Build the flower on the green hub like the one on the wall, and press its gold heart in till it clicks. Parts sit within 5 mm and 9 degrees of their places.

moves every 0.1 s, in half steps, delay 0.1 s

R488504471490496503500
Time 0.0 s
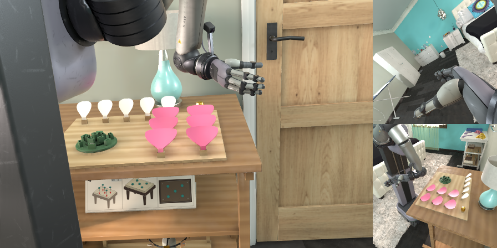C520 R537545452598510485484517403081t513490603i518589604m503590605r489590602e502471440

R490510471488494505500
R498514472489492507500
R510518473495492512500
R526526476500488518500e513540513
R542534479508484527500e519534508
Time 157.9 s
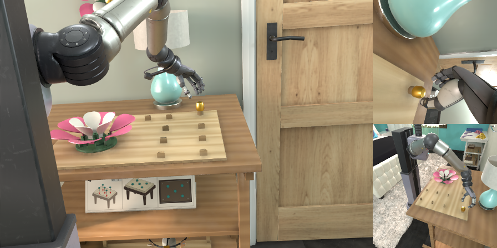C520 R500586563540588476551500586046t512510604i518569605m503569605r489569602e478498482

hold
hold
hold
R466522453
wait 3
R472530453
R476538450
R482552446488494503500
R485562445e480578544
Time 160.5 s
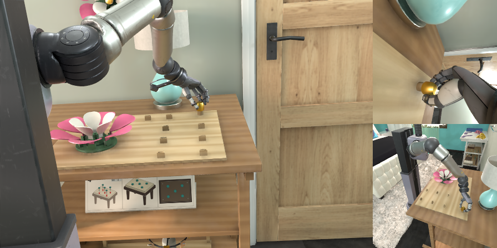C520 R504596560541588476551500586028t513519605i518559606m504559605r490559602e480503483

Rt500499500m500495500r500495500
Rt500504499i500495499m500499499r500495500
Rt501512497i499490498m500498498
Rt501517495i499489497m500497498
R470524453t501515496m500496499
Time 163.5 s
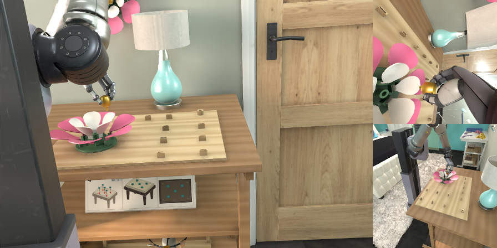C520 R432572511538589476557498582023t512521604i518558606m503557605r490552602e448473473

R458530470
R473524482
R483518489
R491512491
hold
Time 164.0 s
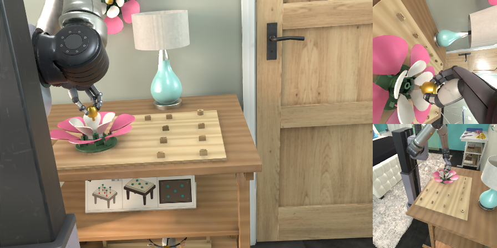C520 R424578506537590476558498582023t512521604i518558606m503557605r490552602e439477476

hold
hold
R495512494500500502500
R495524494498500504500
R495538494498500506500
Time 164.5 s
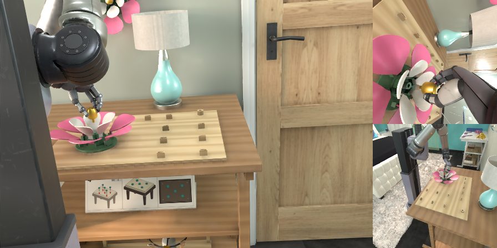C520 R424579506537590476558498582023t512521604i518558606m503557605r490552602e439477477

R496546496498500506500e497560554
R496542496
R495534494
R495524494
R495518494
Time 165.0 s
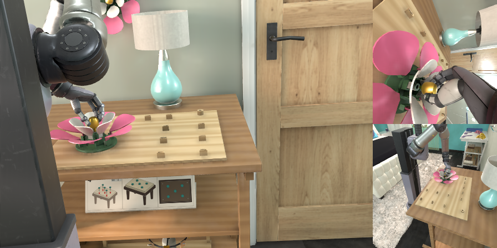C520 R424587506535590475558500582023t512521604i518558606m503557605r490552602e437482481

R495516494
R495516492
R495516492
R495516494
hold
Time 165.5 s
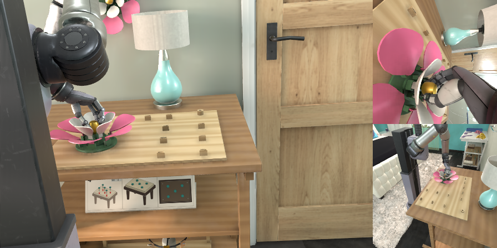C520 R424589506535590475558501582023t512521604i518558606m503557605r490552602e436483482

hold
hold
hold
R497506494t505532486i499479492m501490496
R497510494t508545472i499470486m501485493
R497512494t508546471i499469485m501484493
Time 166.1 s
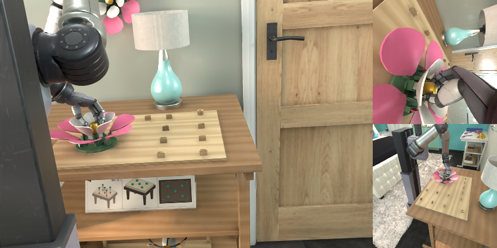C520 R424590506535590475558501582022t512522604i518558605m504556605r490552602e435484483

R497514494t508546470i499467484m501482492r500498500
R497516494
R497520494m500482492
R497524494
R497524494
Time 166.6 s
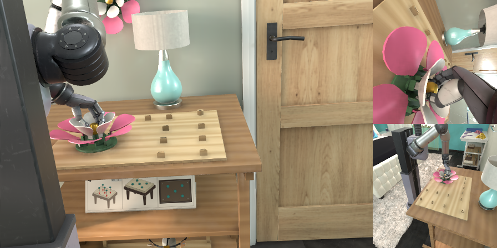C520 R424591506535590475558500582021t510523604i517558605m503557605r490550602e434485483

R499526494
hold
R499524492t511546469m502483493
R499524492
hold
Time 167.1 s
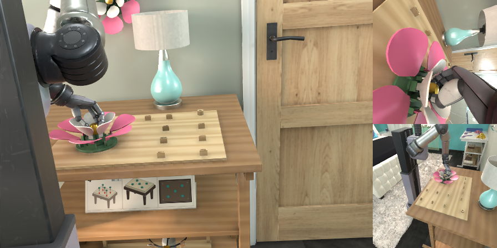C520 R423592506536590476558499582021t508523603i517557605m501556605r490550602e433486483

hold
R501516492
R501508492t509538480i500475490m502487495
R501504492t503514496i500491498m501495499e520530524
R499500492t500499500i499501500m500501500r500501500
R499500492t499499500i499502500m500502500r500503500
